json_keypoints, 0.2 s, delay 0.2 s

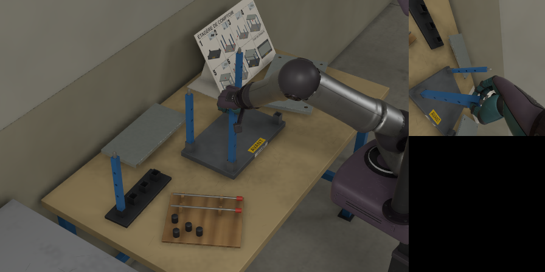R 606 23 286, 18 -59 -79, 96 29 0, 14, tips 18 37 122, 23 67 125, 3 65 123, -9 40 66, -21 39 60. Base. Camera -482 1318 1564, 53 -56 -63, -73 -69 0
{"arm": {"points": [584.6, 94.2, 380.3, 589.6, 18.5, 285.7, 622.4, 28.3, 285.8], "thumb": [17.9, 37.0, 122.0], "index": [23.4, 67.1, 124.8], "middle": [3.3, 65.4, 123.2], "ring": [-9.5, 40.2, 66.5], "little": [-21.3, 39.4, 60.0]}, "base": [0.0, 0.0, 0.000]}

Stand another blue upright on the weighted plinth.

{"arm": {"points": [584.8, 93.5, 367.2, 596.4, 19.7, 272.6, 616.1, 25.7, 272.7], "thumb": [18.8, 56.3, 113.8], "index": [22.3, 55.9, 121.7], "middle": [4.2, 56.9, 119.8], "ring": [-9.5, 40.2, 66.6], "little": [-21.1, 39.4, 60.1]}, "base": [0.1, 0.0, 0.000]}
